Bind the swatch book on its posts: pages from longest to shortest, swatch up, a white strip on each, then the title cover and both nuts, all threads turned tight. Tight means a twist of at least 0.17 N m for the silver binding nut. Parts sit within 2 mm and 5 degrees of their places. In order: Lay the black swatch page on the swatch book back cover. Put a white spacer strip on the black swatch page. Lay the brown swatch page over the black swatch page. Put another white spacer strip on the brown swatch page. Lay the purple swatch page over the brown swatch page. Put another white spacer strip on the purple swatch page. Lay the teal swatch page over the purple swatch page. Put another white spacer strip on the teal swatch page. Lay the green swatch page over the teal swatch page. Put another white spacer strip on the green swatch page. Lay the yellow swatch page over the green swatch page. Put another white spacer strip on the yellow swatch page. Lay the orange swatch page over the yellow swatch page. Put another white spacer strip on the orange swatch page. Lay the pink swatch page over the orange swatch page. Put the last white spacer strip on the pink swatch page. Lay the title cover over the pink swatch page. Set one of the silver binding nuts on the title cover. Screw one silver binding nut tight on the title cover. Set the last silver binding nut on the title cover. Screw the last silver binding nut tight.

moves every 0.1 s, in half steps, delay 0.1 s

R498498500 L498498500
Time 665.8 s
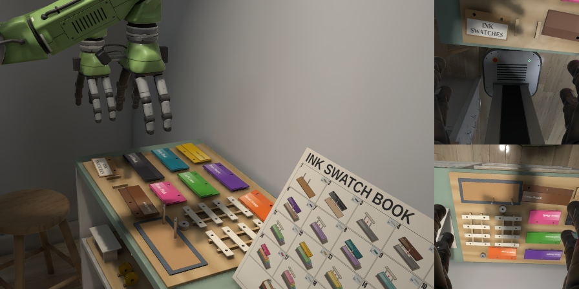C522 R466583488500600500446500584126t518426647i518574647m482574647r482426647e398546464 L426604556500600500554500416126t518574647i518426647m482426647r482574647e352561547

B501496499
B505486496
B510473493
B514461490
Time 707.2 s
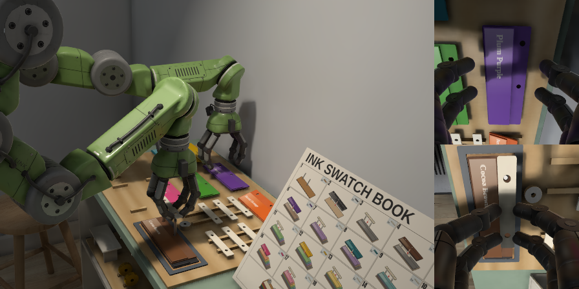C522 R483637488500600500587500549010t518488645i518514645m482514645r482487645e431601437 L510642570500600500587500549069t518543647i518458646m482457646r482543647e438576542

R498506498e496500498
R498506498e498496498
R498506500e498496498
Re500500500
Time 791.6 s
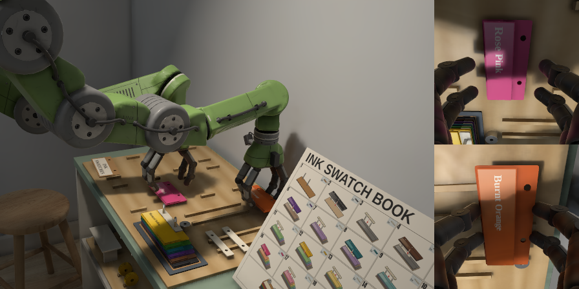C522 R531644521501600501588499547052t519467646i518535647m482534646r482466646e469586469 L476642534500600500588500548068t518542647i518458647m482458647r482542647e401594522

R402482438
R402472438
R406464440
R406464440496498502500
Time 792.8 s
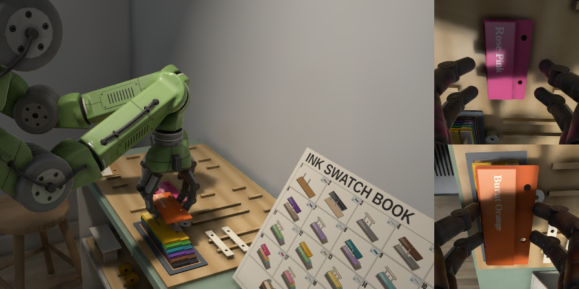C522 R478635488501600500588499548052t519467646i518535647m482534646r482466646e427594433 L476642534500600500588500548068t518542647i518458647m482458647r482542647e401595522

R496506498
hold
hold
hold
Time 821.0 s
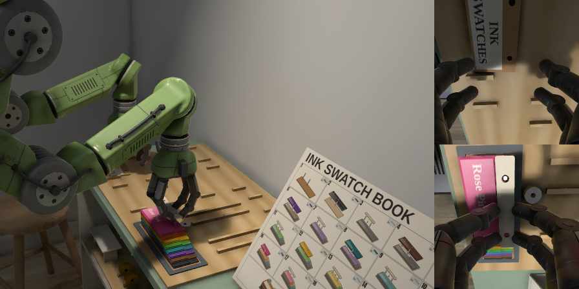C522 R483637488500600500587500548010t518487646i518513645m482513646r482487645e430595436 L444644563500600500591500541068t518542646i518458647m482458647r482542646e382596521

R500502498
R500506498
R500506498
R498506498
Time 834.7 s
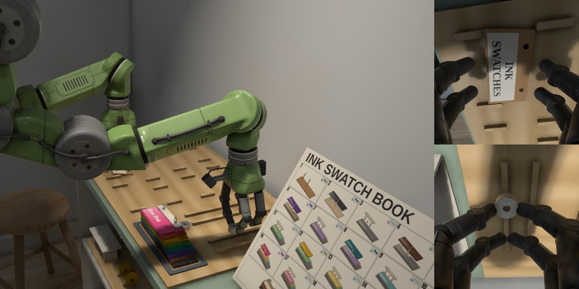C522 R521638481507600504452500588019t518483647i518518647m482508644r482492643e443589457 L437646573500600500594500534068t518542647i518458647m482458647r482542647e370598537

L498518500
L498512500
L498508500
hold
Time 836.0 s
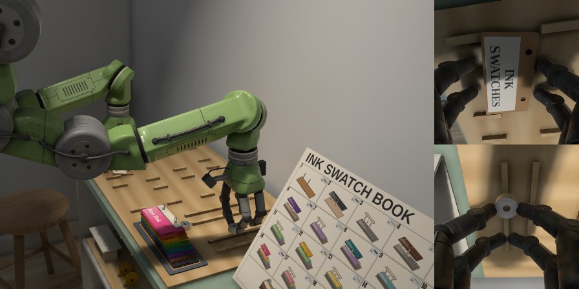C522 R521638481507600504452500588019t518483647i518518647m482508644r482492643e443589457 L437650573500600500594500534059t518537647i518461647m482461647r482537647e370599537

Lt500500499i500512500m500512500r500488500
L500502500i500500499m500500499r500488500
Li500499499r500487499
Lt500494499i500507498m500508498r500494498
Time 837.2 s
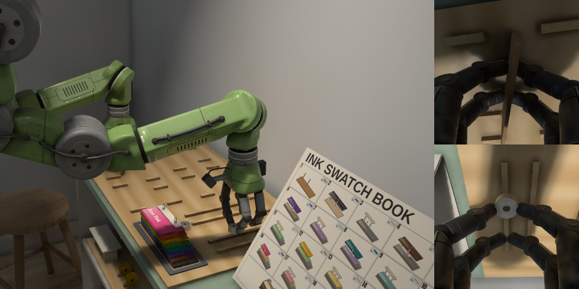C522 R521638481507600504452500588019t518483647i518518647m482508644r482492643e443589457 L438650573500600500594500534000t518510643i518495640m482492641r482507642e370599537

Lt500498500i500502500m500505499r500494498
Lt500502501i500497502m500500501r500499500
Lt500504502i500494503m500497502r500502502
Lt500505501i500492503m500495502r500504502
L498502500t500505501i500491502m500494502r500506502
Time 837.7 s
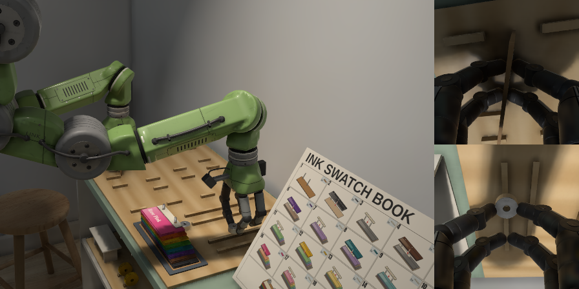C522 R521639481507600504452500588019t518483647i518518647m482508644r482492643e443589458 L437651573500600500594500534005t518512644i518490643m482490643r482508643e370599537

Lt500503502i500497502m500497502r500505502
Lt500506504i500494503m500494503r500508503
Lt500506504m500493503
L498500500t500508503i500495502m500493503r500506502
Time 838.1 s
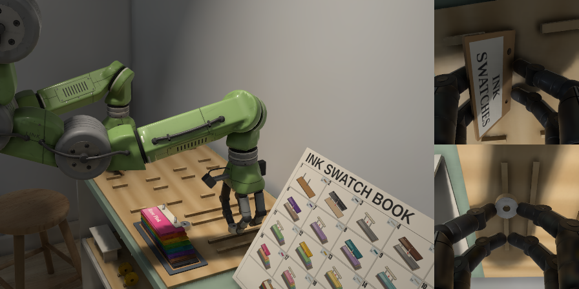C522 R521638481507600504452500588019t518483647i518518647m482508644r482492643e443589457 L437650573500600500594500534013t518514646i518485646m482485646r482515646e370599537

Li500495501m500494502r500505501
Lt500507502i500496501m500494502r500504501
L498504500
hold
Lt500505501i500498501r500501501
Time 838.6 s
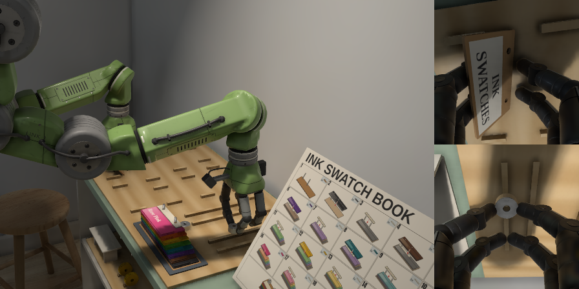C522 R521638481507600504452500588019t518483647i518518647m482508644r482492643e443589458 L437650573500600500594500534021t518518647i518481647m482483647r482519647e370599537

hold
Lm500495501
Li500499501
Lr500501500
Lt500502501
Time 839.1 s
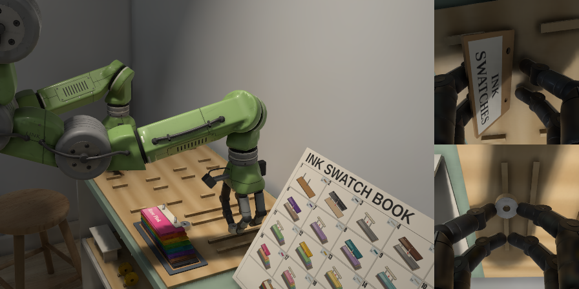C522 R521638481507600504452500588019t518483647i518518647m482508644r482492643e443589458 L438650573500600500594500534023t518521647i518481647m482480647r482519647e370599537

Lt500501500
Lt499500500r500500499
Lt500499500m500498501r500499500
hold
Li500499500m500499501
Lt500498500i500500499
Li500501500
Lt500498499m500500501
Lt500497499i500501500m500501500
hold
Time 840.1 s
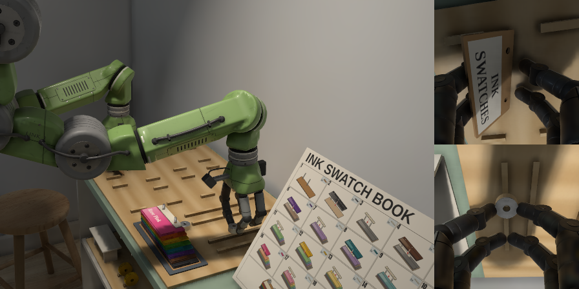C522 R521638481507600504452500588019t518483647i518518647m482508644r482492643e443589458 L438650573500600500594500534021t518519647i518482647m482480647r482518647e370599537

Lt500499500
Lm500501500
hold
hold
hold
Lm500502500
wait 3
Lm500503500
hold
Lm500503499r500500499
hold
Lm500503499r500499499
Lt500501500r500500501
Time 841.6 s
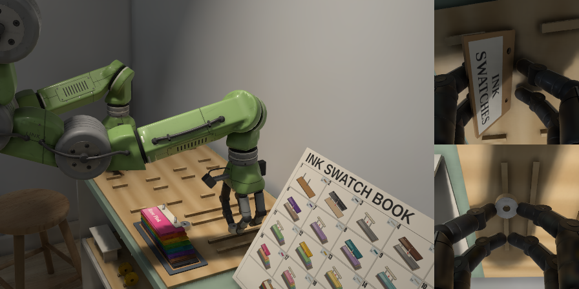C522 R521638481507600504452500588019t518483647i518518647m482508644r482492643e443589458 L437650573500600500594500534019t518517647i518482646m482483646r482518646e370599537

Lm500499500r500500501
hold
hold
hold
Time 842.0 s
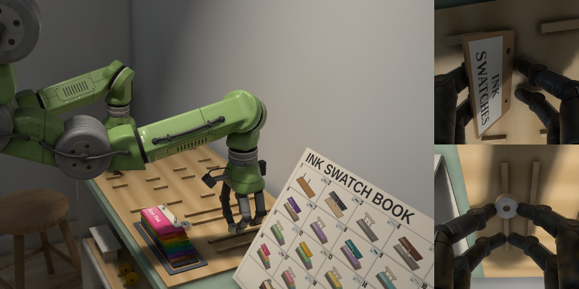C522 R521638481507600504452500588019t518483647i518518647m482508644r482492643e443589458 L437650573500600500594500534020t518518646i518482646m482483646r482518646e370599537

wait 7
Lr500501501
Li500500501
hold
hold
hold
Lt500495500i500505500m500504500r500495500
L498504500
Lt500495500i500506500r500494500
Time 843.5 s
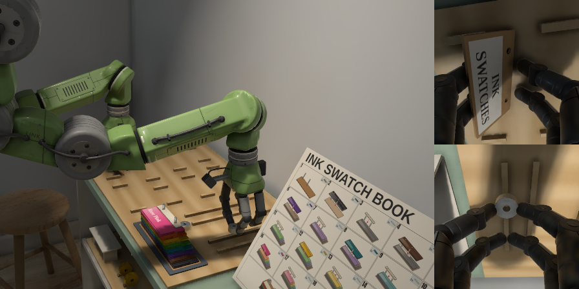C522 R521638481507600504452500588019t518483647i518518647m482508644r482492643e443589458 L438650573500600500594500534017t518516647i518482647m482484646r482517647e370599537

L498504500t500495500i500507499m500504500r500494499
Lt500495500m500504500r500494499
Lt500495500i500507499m500504500r500494500
Lt500495500m500504500
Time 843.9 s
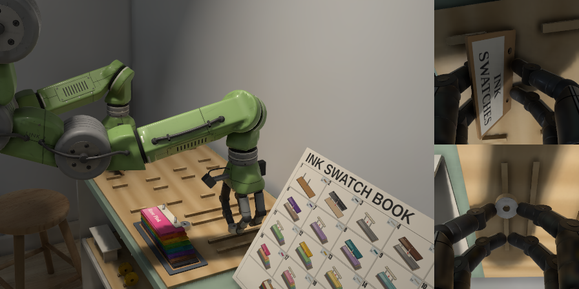C522 R521638481507600504452500588019t518483647i518518647m482508644r482492643e443589458 L437650573499600500594500535010t518510647i518484647m482488646r482510646e370599537

Lt500501500m500505500r500501500
Li500507499m500499500r500501500
Li500506500m500499500r500502500
hold
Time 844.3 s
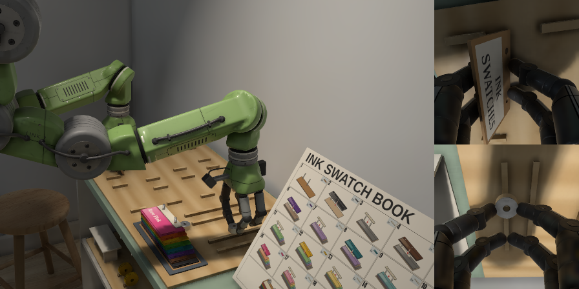C522 R521638481507600504452500588019t518483647i518518647m482508644r482492643e443589458 L437650573500600500594500534004t518509647i518489647m482489647r482509647e370599537

Li500506500
Lt500499500i500503499m500501500r500498500
Lt500496498i500507496m500506497r500493497
Lt500492497i500512494m500512495r500488495
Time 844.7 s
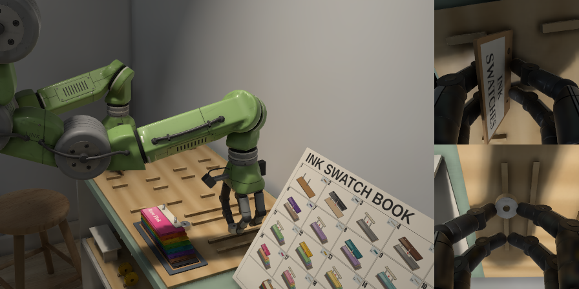C522 R521638481507600504452500588019t518483647i518518647m482508644r482492643e443589458 L437650573500600500594500535003t518510647i518490647m482489647r482510647e370599537

Lt500491496i500515493m500513494r500487494
Li500512495m500511496
hold
hold
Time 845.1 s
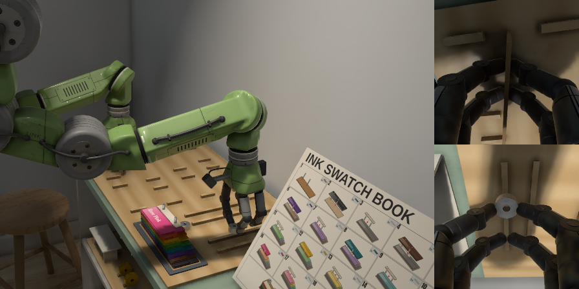C522 R521638481507600504452500588019t518483647i518518647m482508644r482492643e443589457 L438650573500600500594500534000t518507646i518493646m482492645r482507646e370599537

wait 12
Li500510496
hold
hold
L498492500t500491496i500513495m500513494r500487494
L500484498t500488494i500516492m500516492r500484492
L508472492500498498500i500517492r500483492
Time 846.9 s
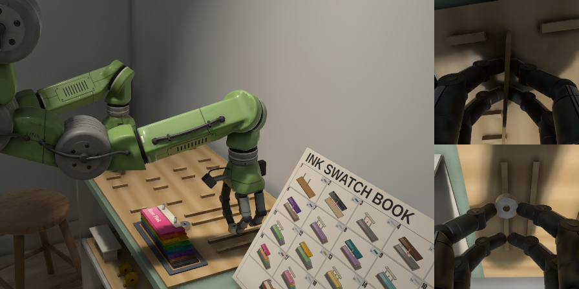C522 R521638481507600504452500588019t518483647i518518647m482508644r482492643e443589457 L437649573500600500594500534000t518507646i518493646m482493645r482507645e370599537

L517468483m500516492r500483491
L535476469502496496500
L552488458502494494500
L562496450502494494500
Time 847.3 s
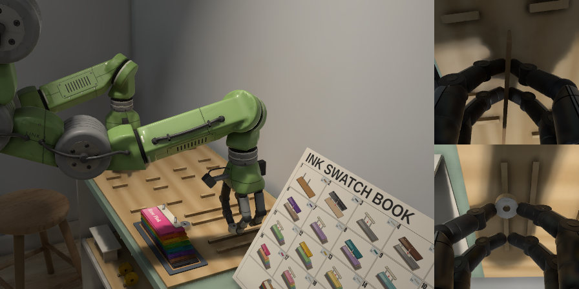C522 R521638481507600504452500588019t518483647i518518647m482508644r482492643e443589458 L445645567502600501593497537000t518507646i518493646m482493645r482506645e373598538

L566498447502494494500
L568498443502494494500
L568498443502494494500
L568498443500494492500
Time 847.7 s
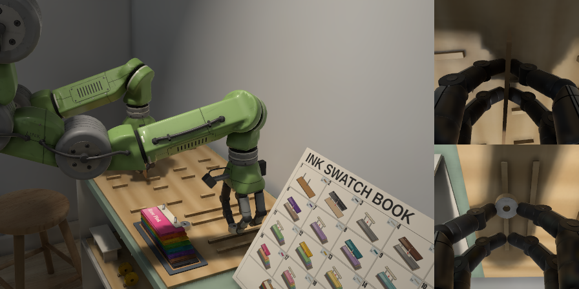C522 R521638481507600504452500588019t518483647i518518647m482508644r482492643e443589458 L459644556505600504591494541000t518507646i518493646m482493645r482506645e382600539

L568498445500492492500
L568498443502492492500
L568498445502494492500
L560504450500494494500
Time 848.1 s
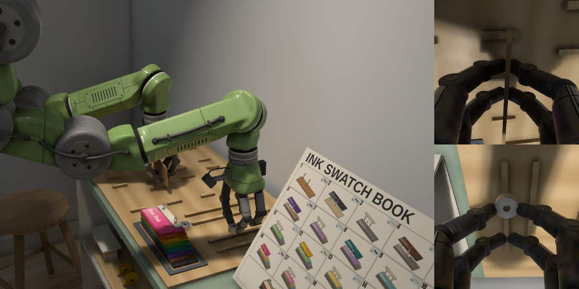C522 R521638481507600504452500588019t518483647i518518647m482508644r482492643e443589458 L473644544509599506588489545000t518507646i518493646m482493645r482506645e392600537

L550510460500494494500
L531520473
L517526487
L504524496
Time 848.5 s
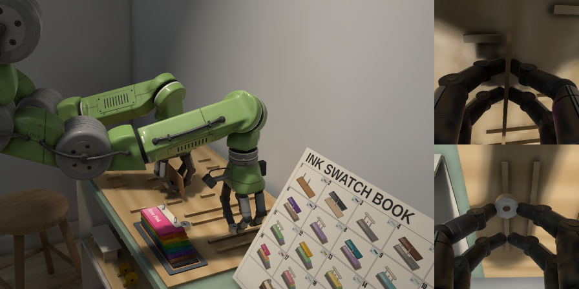C522 R521639481507600504452500588019t518483647i518518647m482508644r482492643e443589457 L481648538511599507587487548000t518507646i518493646m482493645r482506645e398601536

L500514500
L496506502500500498500
hold
hold
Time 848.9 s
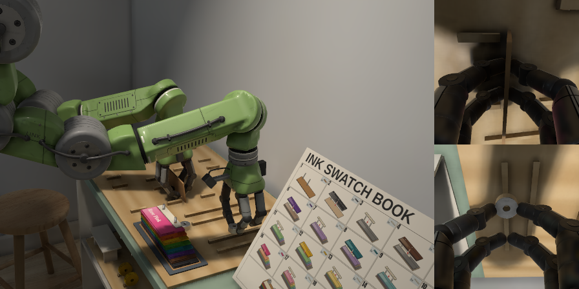C522 R521638481507600504452500588019t518483647i518518647m482508644r482492643e443589457 L481650538512599507587486548000t518507646i518494646m482493645r482506645e398601536

hold
L498498500498500504500t500494497i500508496m500508496r500492496
L496498500496500508500t500501500i500501500m500501500r500499500
L496498500494500510500i500499500m500499500r500501500
L496496498494500512500t500501500i500498500m500498500r500501500
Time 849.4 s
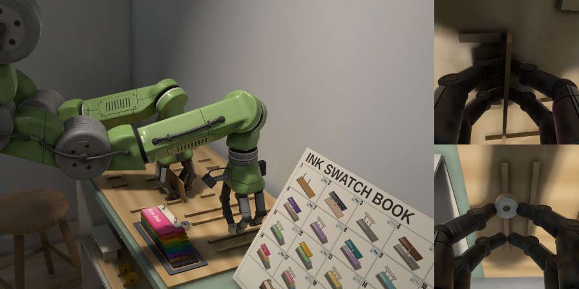C522 R521639481507600504452500588019t518483647i518518647m482508644r482492643e443589457 L481650538508600505587490548000t518509646i518493646m482492646r482507646e400600536

L496498498494500512500t500501500i500498500m500498500r500502500
L496498500494500510500t500502500i500497500m500498500r500502500
L494498500496500506500t500509500i500490500m500491500r500509500
L494498498t500514500i500485500m500486500r500515500
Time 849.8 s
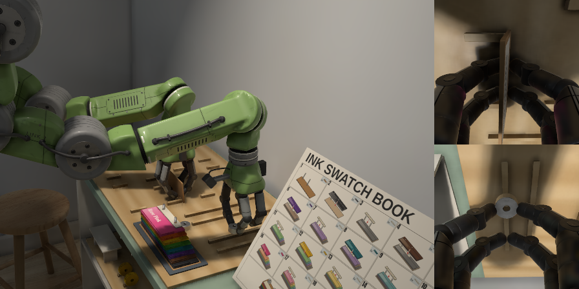C522 R521639481507600504452500588019t518483647i518518647m482508644r482492643e443589457 L480650537501600500588499548005t518511646i518490646m482489646r482510646e403598537

L494500498t500518501i500481501m500481501r500519501
L494498498t500519501i500480501m500480501r500520501
L494498498t500519500i500481500m500480500r500520500
L494500498t500516500i500482500m500483500r500518500
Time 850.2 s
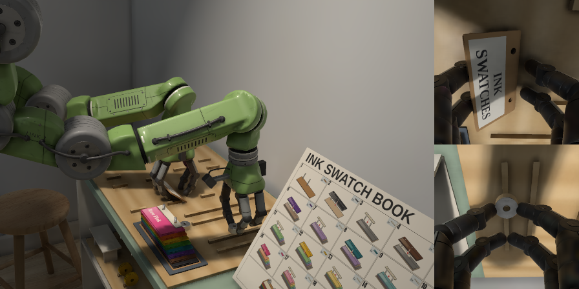C522 R521638481507600504452500588019t518483647i518518647m482508644r482492643e443589457 L479650537500600500588500548047t518532647i518469647m482469647r482530647e403598536

L494500498
Lt500505500
L494498498i500496500m500497500
hold
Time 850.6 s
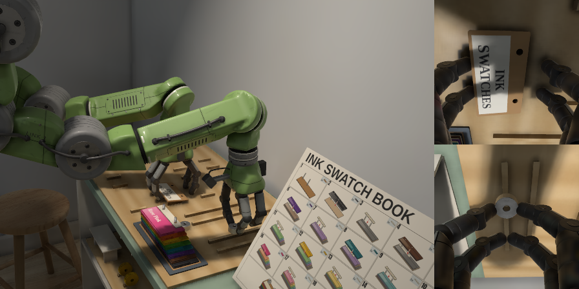C522 R521639481507600504452500588019t518483647i518518647m482508644r482492643e443589457 L479650536500600500588500548073t518545647i518456647m482455647r482545647e402599536

L494498500
L494500500
L494500498i500501500
L494500498
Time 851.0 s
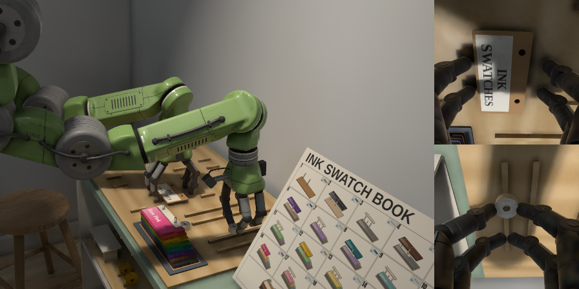C522 R521639481507600504452500588019t518483647i518518647m482508644r482492643e443589457 L478650536500600500588500548075t518545647i518454647m482454647r482545647e401599536

L494498498
L494498498
L494500498
L494500500
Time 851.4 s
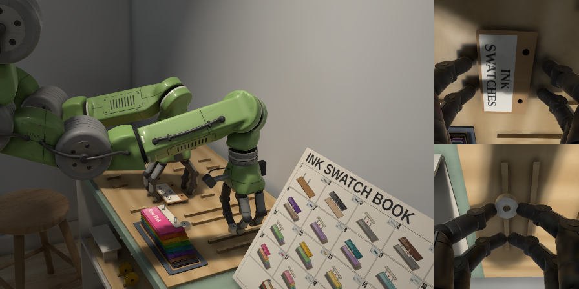C522 R521639481507600504452500588019t518483647i518518647m482508644r482492643e443589457 L477650535500600500588500548075t518545647i518455647m482454647r482545647e400599536

hold
Li500499500
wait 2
Lt500495500i500505500m500506500r500495500
Lt500489500i500511500m500511500r500489500
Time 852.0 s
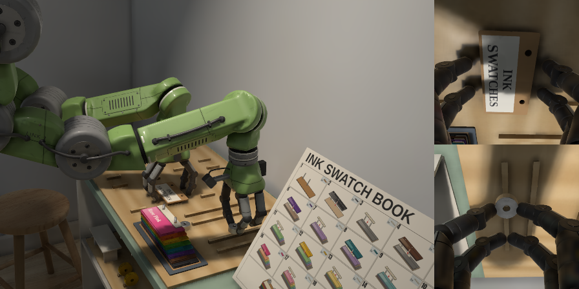C522 R521639481507600504452500588019t518483647i518518647m482508644r482492643e443589457 L477650535500600500588500548073t518545647i518455647m482455647r482545647e400599536

Lt500488500i500512500m500512500r500488500
Lt500488500i500512500m500512500r500488500
Lt500488500i500512500m500512500r500488500
Lt500497499i500505499m500505499r500495499
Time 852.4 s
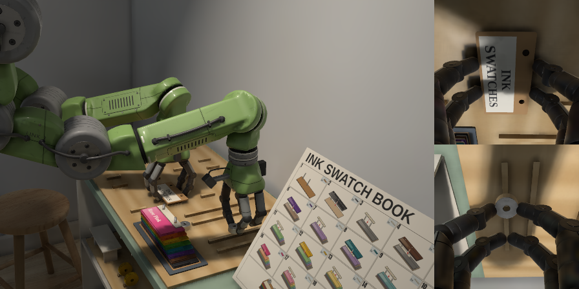C522 R521638481507600504452500588019t518483647i518518647m482508644r482492643e443589457 L477650535500600500588500548054t518533648i518463647m482464647r482534648e400599536

Lt500493498i500514497m500514497r500488497
L498500500t500487496i500522494m500522494r500481494
R498498500502500500500 L498494500t500485496r500479494
R498498500504500502500 L498484498r500479495
R498498500508500504500 L498470494
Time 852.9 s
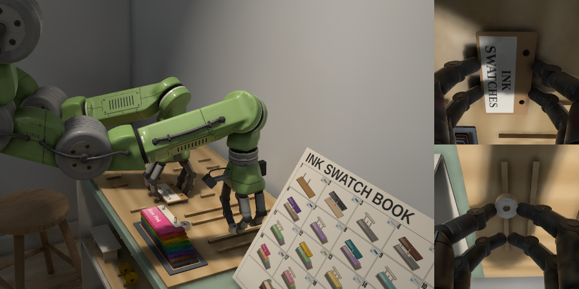C522 R521639481507600505452498588019t518483647i518518647m482508644r482492643e443589457 L477649535500600500588500548052t518533647i518465646m482465646r482534646e400599536

R498498500510500506500 L499454484
R500498498512500506500 L497446468
R500500498514500507500 L498442446
R498500498514500507500 L497450426
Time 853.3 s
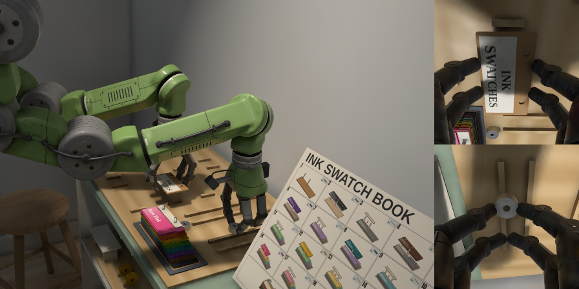C522 R521639481502599514452489587019t518483647i518518647m482508644r482492643e445589456 L477639529501600500588499548052t518533647i518465646m482465646r482534646e401595534

R498498498512500506500 L497466414500498500500
R498498500510500504500 L498482408
R498498500508500504500 L498494406
L498498406
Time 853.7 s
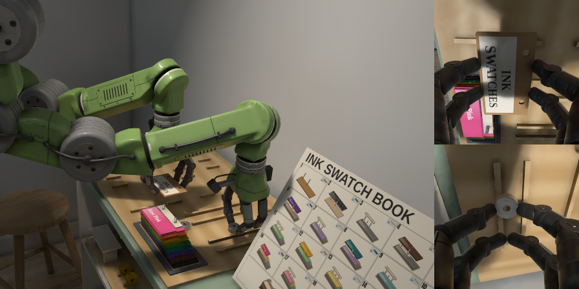C522 R521639481498598521453481586019t518483647i518518647m482508644r482492643e447588455 L477634510501600501587499549052t518533647i518465646m482465646r482534646e404593528

L496500408
L497500418498498500500
L497504434
L498508456
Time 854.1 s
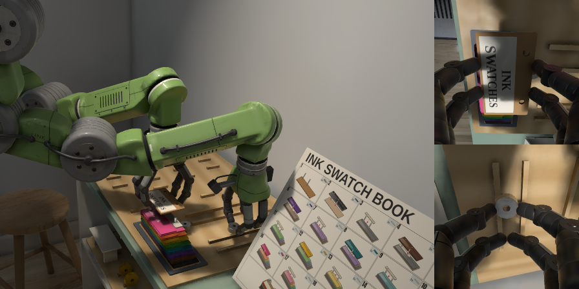C522 R521639481497598521453480586019t518483647i518518647m482508644r482492643e447588455 L476635493500600501587500550052t518533647i518465646m482465646r482534646e407592521

L497512478
L496510492
hold
hold
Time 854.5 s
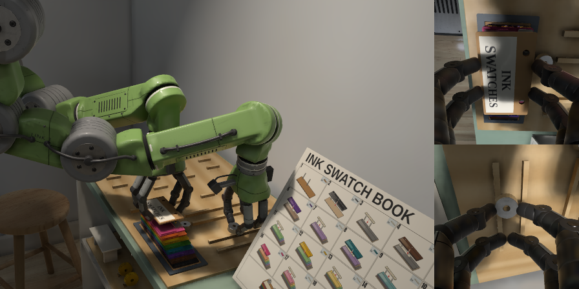C522 R521639481497598521453480586019t518483647i518518647m482508644r482492643e447588455 L476637490500600500587500550052t518533647i518465646m482465646r482534646e407593520

hold
L500500502500504500500
L500504502500506500500
L498506502
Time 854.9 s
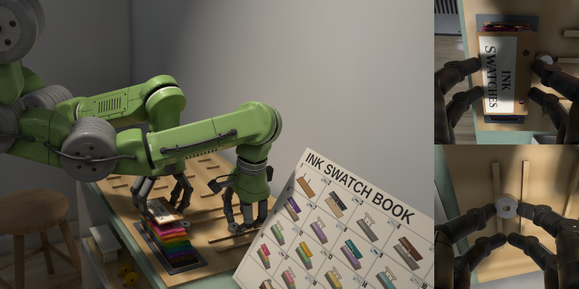C522 R521639481497598521453480586019t518483647i518518647m482508644r482492643e447588455 L476637490500600500588500548052t518533647i518465646m482465646r482534646e408593520

L498504502
L498504502
L498504502
hold
